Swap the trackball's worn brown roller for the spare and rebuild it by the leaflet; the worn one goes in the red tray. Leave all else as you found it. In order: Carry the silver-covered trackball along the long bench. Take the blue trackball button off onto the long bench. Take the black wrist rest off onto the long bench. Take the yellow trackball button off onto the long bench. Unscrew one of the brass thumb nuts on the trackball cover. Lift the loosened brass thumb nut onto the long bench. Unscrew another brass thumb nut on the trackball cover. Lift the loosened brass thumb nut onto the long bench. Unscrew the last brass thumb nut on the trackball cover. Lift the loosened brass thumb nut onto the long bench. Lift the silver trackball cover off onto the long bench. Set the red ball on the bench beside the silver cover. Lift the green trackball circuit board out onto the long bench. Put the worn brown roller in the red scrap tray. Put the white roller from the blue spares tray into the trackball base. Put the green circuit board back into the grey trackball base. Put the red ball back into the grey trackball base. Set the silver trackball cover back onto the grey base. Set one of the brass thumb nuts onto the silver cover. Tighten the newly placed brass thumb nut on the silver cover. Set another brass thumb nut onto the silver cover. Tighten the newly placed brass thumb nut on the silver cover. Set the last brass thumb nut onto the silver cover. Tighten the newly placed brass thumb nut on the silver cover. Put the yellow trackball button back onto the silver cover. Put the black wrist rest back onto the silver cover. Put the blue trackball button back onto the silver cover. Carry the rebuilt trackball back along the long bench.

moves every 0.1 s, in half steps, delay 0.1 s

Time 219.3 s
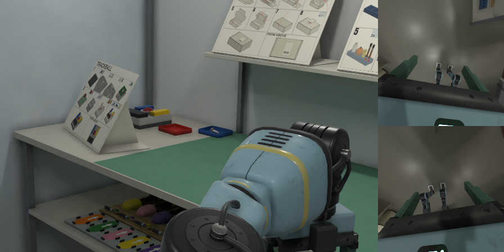C514 R639611446500600501595500530110e715569441 L545612447500600500595500530110e506569382

hold
E501510
E503535
E506568
E509596
E510608
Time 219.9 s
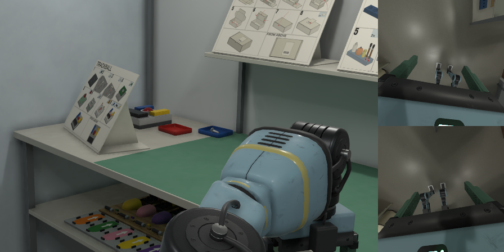C514 R639611446500600501595500530110e715569441 L545612447500600500595500530110e506568382

E509599
E506571
hold
hold
hold
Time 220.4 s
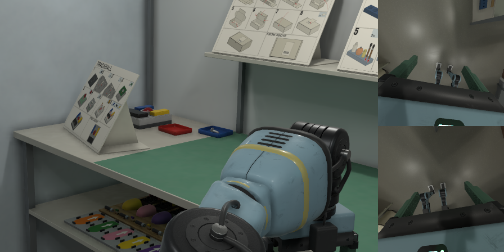C514 R639611446500600501595500530110e715569441 L545612447501600500595500530110e506569382

hold
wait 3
R500496500 L500496500
R500488500e496510505 L500488500e499504504
R501478498e495512509 L501478498e499502504
R500472500e494502506 L500470500e501492504
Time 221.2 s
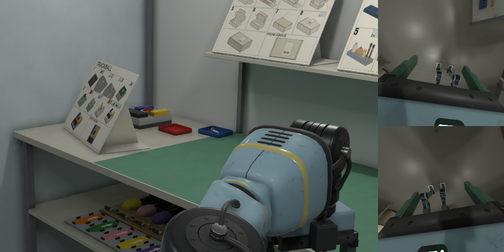C514 R639609446500600501595500530110e714570442 L545610447501600500595500530110e506569382

R500464500e493492504 L500462500e503484503
R500454500502500501500e491488503 L501454498e505482504
R500458500e493484502 L500458500e504480501
R500458500e494476500 L500458500502500501500e504472501
R500456500e494472500 L500456500e504468499
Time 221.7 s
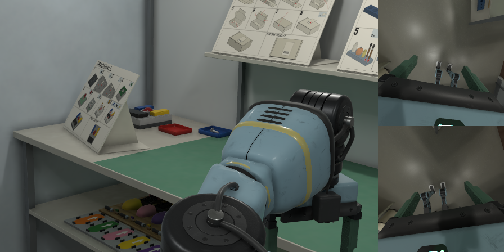C514 R639598446500600502595500530110e712566443 L545598447501600500595499530110e507563383

R500456500e494470498 L500456500e506464500
R500462500e494474498 L499462502e504466499
R500462500e494472498 L500462500e506468502
R498458499e494468498 L500456500e506466500
R498462499e496472499 L500462500e504468499
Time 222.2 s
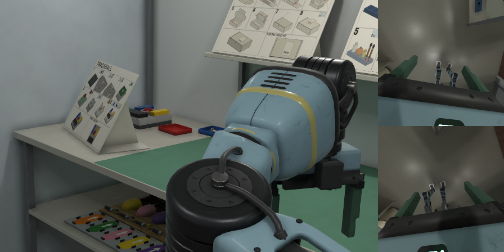C514 R639587446500600502595500530110e711560442 L545588447500600501595499530110e508555383

R500460500e497470497 L500460500e504466499
R502456501e497464497 L500456500e505462497
R500454500e497462495 L500454500e505460497
R500452500e495462494 L501450498e507458498
R500452500e495460494 L500450500e507456496
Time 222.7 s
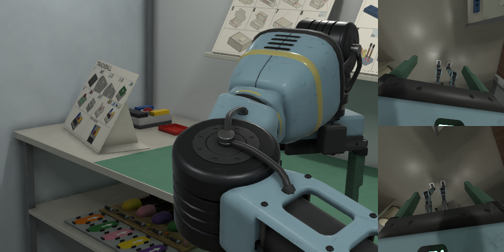C514 R639575446500600502595500530110e710551442 L545576447500600501595499530110e510545382

R500452500502500501500e498460493 L500452500e507454496
R500452500e496458493 L500454500e508454494
R501458498e499462491 L500458500502500501500e506460495
R501462498e499464491 L501460498e508462494
R500460500e497462489 L500458500e511458493
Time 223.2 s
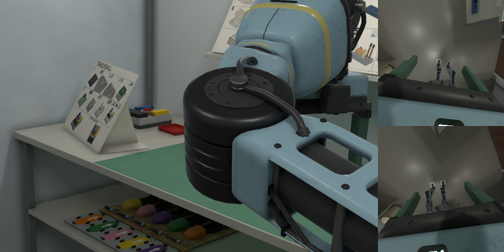C514 R639562446500600502595500530110e709540440 L545563447500600501595500530110e512534381

R500460500e498460487 L500460500e513454491
R500460500e498458485 L500462500e515454492
R500466500e498462485 L500466500498500499500e517458493
R499478502498500499500e498472485 L500478500e517468493
R499488502e496482486 L499490502e514480494
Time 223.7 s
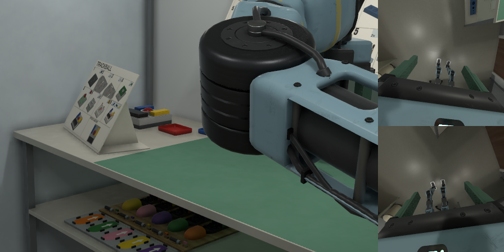C514 R639552445500600502595500530110e709529436 L545552447500600501595499530110e516522379

R499498502498500499500e496496493 L499500504498500499500
Re496506501 L499508502
R499502502
hold
hold
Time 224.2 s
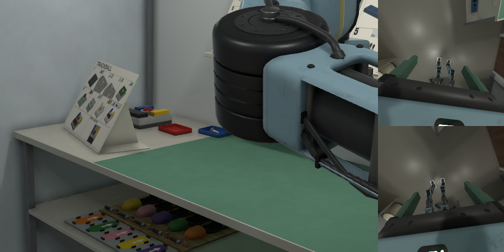C514 R639551446500600500595500530110e708528434 L545552448501600499595499530110e518520379

hold
B501500500
B502502499
B504504499
L498500499 B506505498
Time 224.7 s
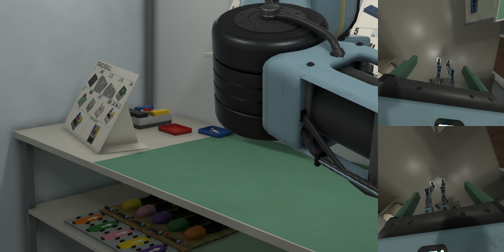C514 R639551446500600501595500530110e708528435 L545552448501600500595500530110e518520379

B508506497
B510508497
B512510496
B514511496
B516512495
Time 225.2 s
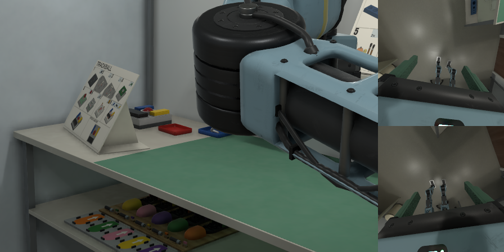C514 R634551450500600501596500529110e703528438 L541552453501600500596500529110e512520385

B518514494
B520516493
B521517493
B523518493
R500498500 B525519493
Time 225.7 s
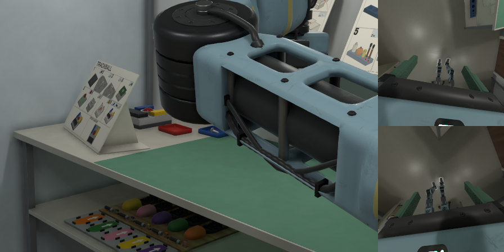C514 R626551458500600501596500526110e694528444 L533552462501600500596499526110e501520396

B527521492
B528522491
B530524490
B532525490
B533526489
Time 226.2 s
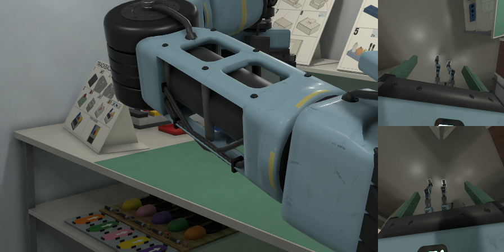C514 R616551468500600501597500523110e684528451 L522552475501600500597500523110e491520409

B534527489
B536528488
B538529488
B539530488
B540532488
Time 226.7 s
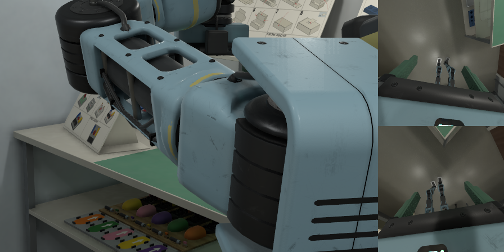C514 R601551484500600501598500519110e667528466 L508552496501600500598500519110e471520433

B542533487
B543533486
B544534486
B544535486
B546535485
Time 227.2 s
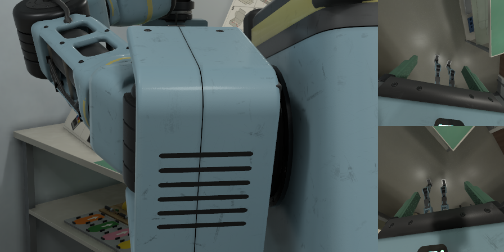C514 R586551500500600501599500514110e653528478 L494552517501600500599499514110e456520453

B547536485
B548537485
B548538485
B549538484
B550538484
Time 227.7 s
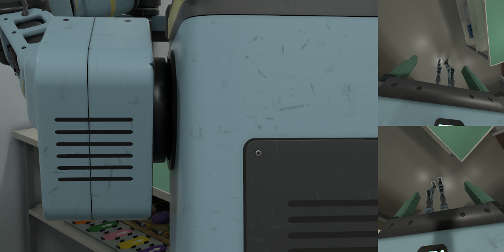C514 R570551522500600501600500509110e635528495 L478552543501600499600500509110e437520482

B550539484
B550540484
B551540484
B552540484
B552540484
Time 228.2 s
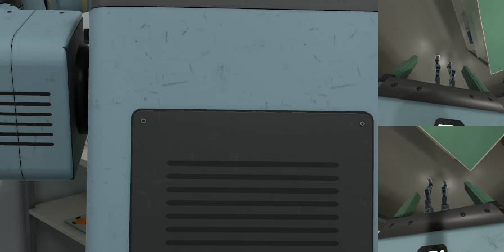C514 R553551545500600501600500502110e617528515 L463552572501600499600499502110e418520514

B552540483
B552540483
B552540483
B552540484
B552540484
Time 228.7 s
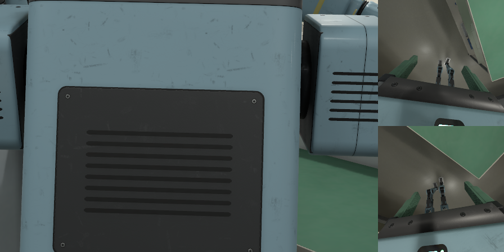C514 R536551573500600501600500495110e596528541 L449552607501600499600499495110e398519555

B552540484
B552540483
B551540483
B550540484
B550539485
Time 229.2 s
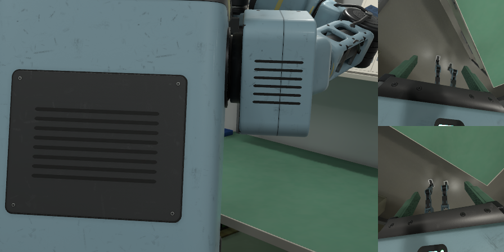C514 R523551600500600501599500489110e581528564 L438552638500600499599499489110e384520590

B550538484
B549538484
B548537485
B547537485
B547536485
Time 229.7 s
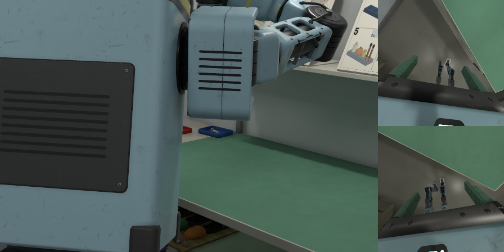C514 R513551623500600501599500484110e570528581 L430552666500600499599499484110e374520617

B546536485
B545535486
B543534486
B542533487
B541532487
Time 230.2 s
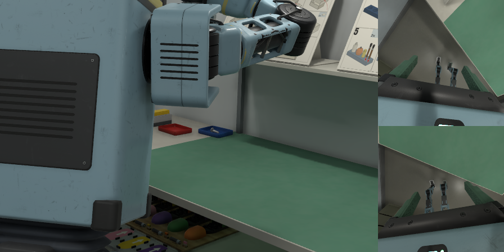C514 R503551650500600501598500478110e556528607 L422552698500600499598499478110e364520655

B540531487
B539530488
B538529488
B536528489
B534527489
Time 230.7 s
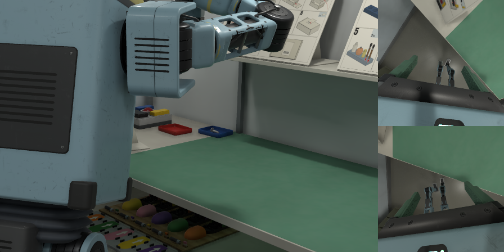C514 R496551671500600501596500473110e548528625 L418552723500600499596499473110e357519682

B533526490
B531524490
B529523490
B528522491
B527521492
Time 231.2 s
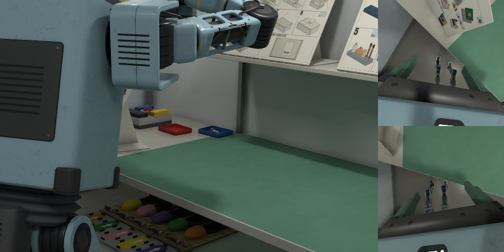C514 R492551687500600501595500470110e542528638 L416552742500600499595499470110e354520701

B525519492
B523518492
B521517493
B519515494
B517514495
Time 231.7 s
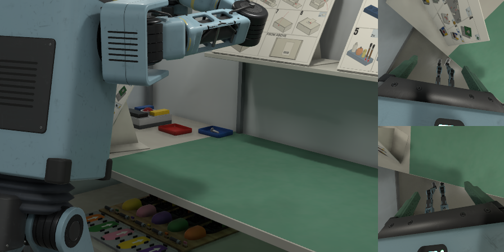C514 R489551701500600501594500467110e538528650 L414552757500600499594499467110e351520718

B515512495
B513511496
B512509496
B510508497
B508506498
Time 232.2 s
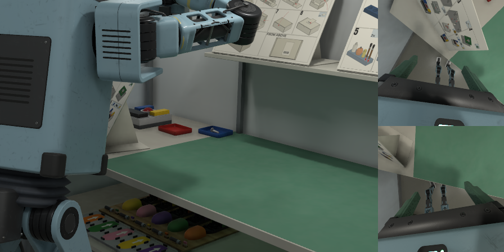C514 R487551709501600501594500466110e535528657 L413552767500600499594499466110e350520729

B505504498
B503503499
hold
hold
hold
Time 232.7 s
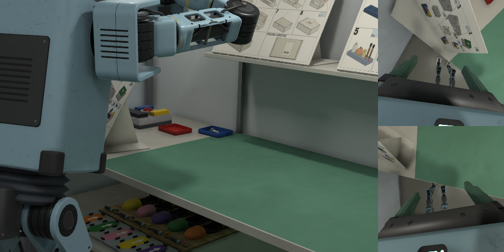C514 R486551712500600501594500465110e534528660 L413552770500600499594499465110e349519733

hold
B500500499
B500502495
B500504488
B501506480
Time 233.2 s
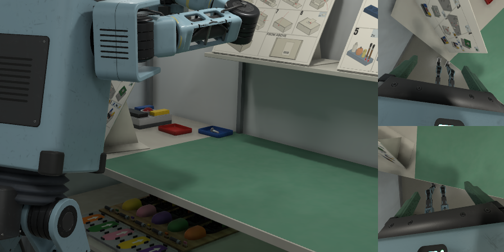C514 R487551711500600501593500464110e534528658 L414552770500600499593499464110e350519734

B501509473
B501511466
B502513459
B502516452
B502518446
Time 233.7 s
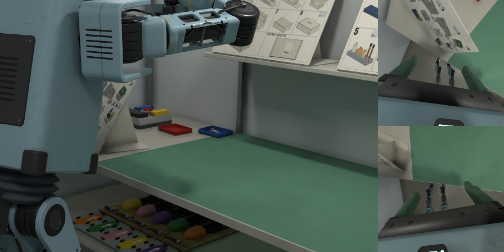C514 R491551704501600501589500454110e533528647 L426552771500600499589499454110e358520741

B502519440
B503520435
B503522431
B504523427
B504525423
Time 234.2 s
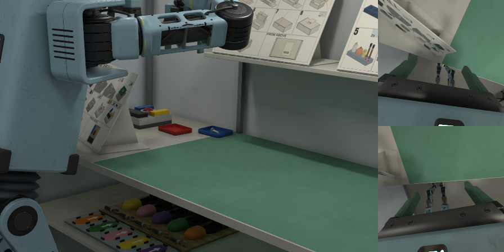C514 R499551688501600501576500435110e526528623 L450552768500600499576500435110e378519755

B504526421
B504526419
B504526417
B504526417
B504526417
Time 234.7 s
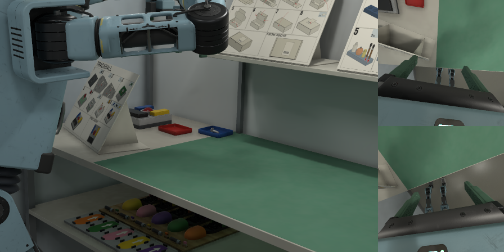C514 R503551666501600500553500415110e510528596 L481552757500600499553499415110e407519766

B504526418
B504526419
B504525421
B503524424
B503523428
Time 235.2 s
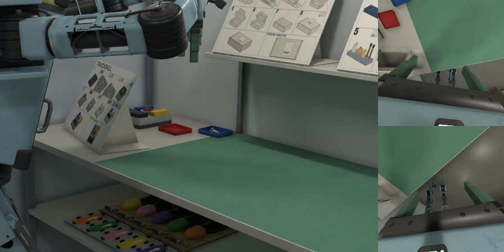C514 R500551640501600500522500402110e480528570 L509552734499600499522499402110e446519766

B503522432
B503520436
B503519441
B502517447
B501515454
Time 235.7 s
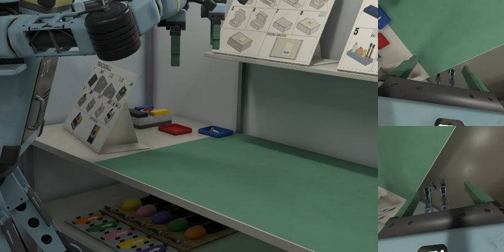C514 R493551625501600500499500400110e461528562 L522552714499600500500499400110e465519760

B501512460
B501510467
B501508474
B501506482
B501504489
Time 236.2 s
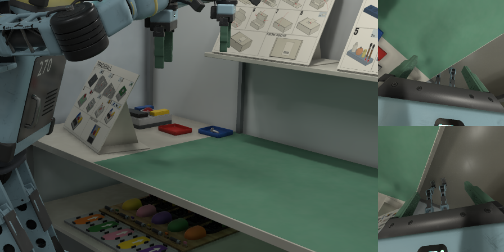C514 R486551615501600500484500401110e444528558 L529552699499600500485500401110e480519753

hold
hold
hold
E511498
E536493
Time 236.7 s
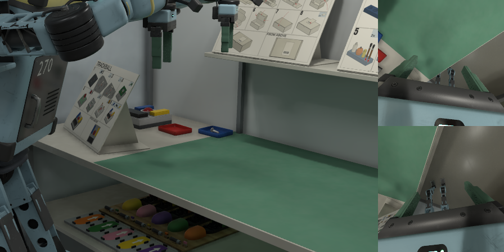C514 R486551615501600500483500401110e444528558 L529552697499600500483499401110e481519753

E569488
E602482
E626479
E638476
E636477
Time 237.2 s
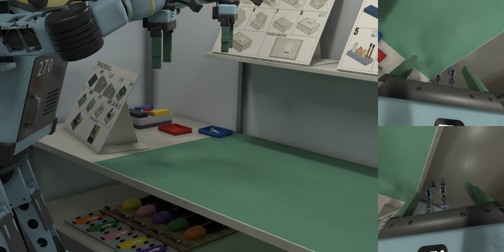C514 R486551615501600500483500401110e444528558 L529552698499600500483499401110e481520753

E620479
E591484
E555491
hold
hold
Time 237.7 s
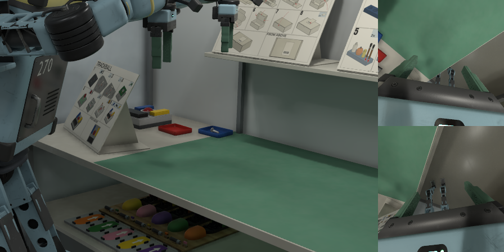C514 R486551615501600500483500401110e444528558 L529552698499600500483499401110e481519753

hold
hold
hold
hold
L507480499494500476500e487480536
L510464502487498453460e475472571
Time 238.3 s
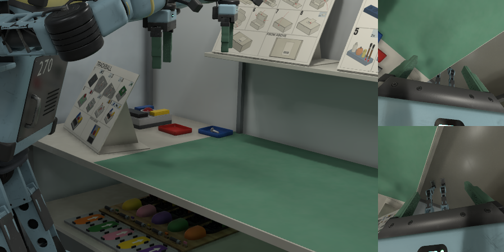C514 R486551615501600500483500401110e444528558 L530551697501600499483499401110e481519753

L503464521487490450460
L492480542489482458465
L481508568494472478500
L470530589499464496500
L462544601500458506500
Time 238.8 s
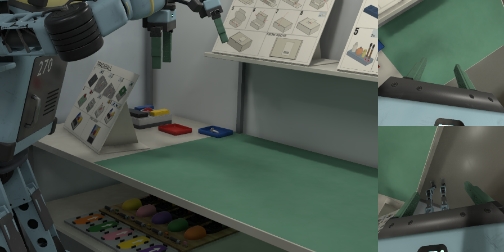C514 R486551615501600500483500401110e444528558 L527547709536593496500496400068e472517774

L459546604500456508500
L459546607500456508500
L459546604498458507500
L459548604498458507500
L459546604498456507500
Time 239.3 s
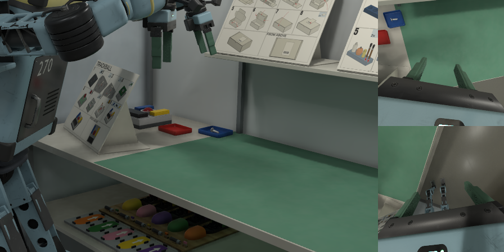C514 R486551615501600500483500401110e444528558 L515561740528595509543496410068e456526797

L458546603498456507500
L458544603498456507500
L458546603495458507500
L458546603495458507500
L458546603495456507500
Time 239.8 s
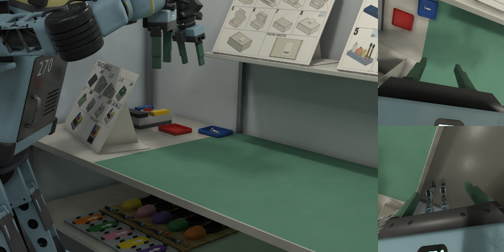C514 R486551615501600500483500401110e444528558 L505573765518597515573497432068e441531808

L458546603496456504500
L458546603496458504500
L458546600496458504500
L458544600494456503500
L458544600494456503500
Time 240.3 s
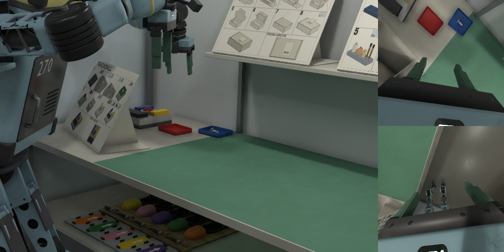C514 R486551615501600500483500401110e444528558 L493585793508598516594498467068e421534816

L458546600494458503500e443508511
L459546598493458501500e450510507
L459544598493458501500e453506505
L461544600493458501500e464498502
L458548600493456501500e472502501
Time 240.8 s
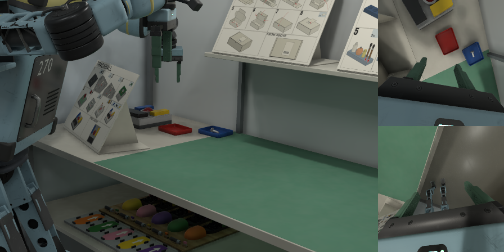C514 R485550615501600500483500401110e444527558 L482597820501599510600499508068e405536819

L459544598493456498500e476504500
L462544599495458497500e487504501
L461546600496458498500
L464542597495458497500
L462546596493458498500
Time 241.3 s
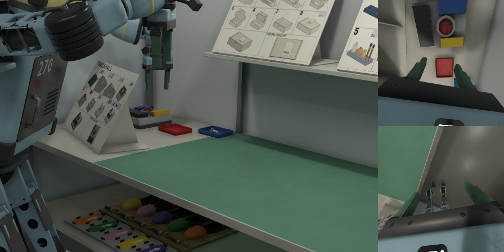C514 R485551615501600500483500401110e444528558 L469611850499600503586500551068e402536819

L467546583495464497500
L475548565497472497500
L485542537499484499500
L496532514501494499500
L500520503
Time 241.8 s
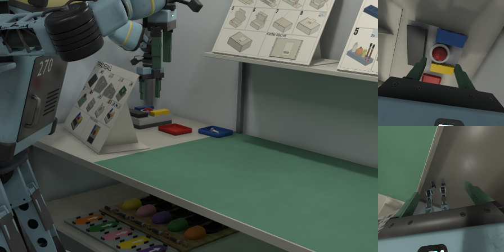C514 R486551615501600500483500401110e444528558 L464623865500600500573500568068e409538818

L500510500
hold
hold
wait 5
L501500499
hold
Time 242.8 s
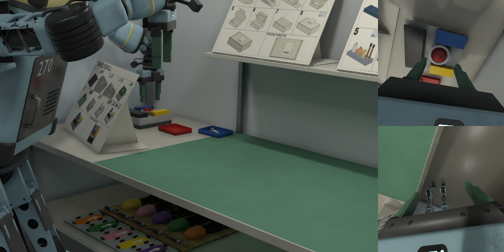C514 R486551615501600500483500401110e444528558 L464624865500600500573500568068e410538818

hold
hold
L494516500
L489532499
L490540501
L494542500
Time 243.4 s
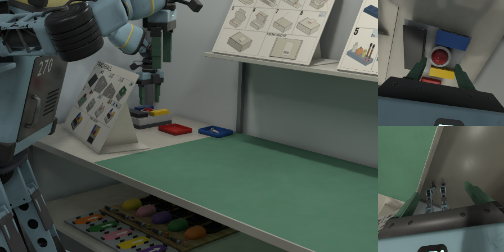C514 R486551615501600500483500401110e444528558 L463627864500600500573500568068e411538818

L497536500
L499528501
L500516500
hold
hold
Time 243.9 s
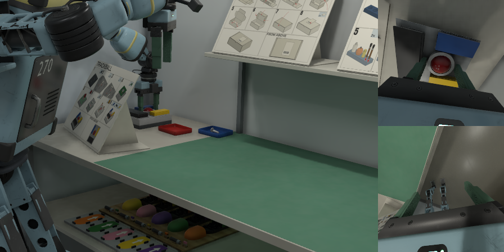C514 R486551615501600500483500401110e444528558 L462636864500600500573500568068e416540817

L500500500500500500484
hold
hold
hold
L500498500
L501482499
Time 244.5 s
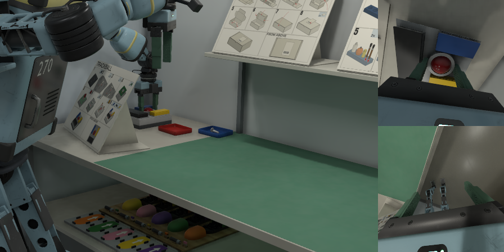C514 R486551615501600500483500401110e444528558 L462636864500600500573500568061e416540817

L502464493
L510458472
L520460447
L530472425
L533484414
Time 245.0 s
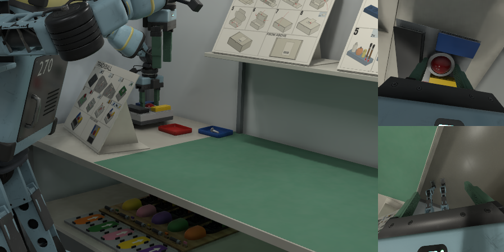C514 R485550615501600500483500401110e444528558 L464630859500600501573499568061e409538819

L535492407
L535492407
L533492408
L533492408
L533492408
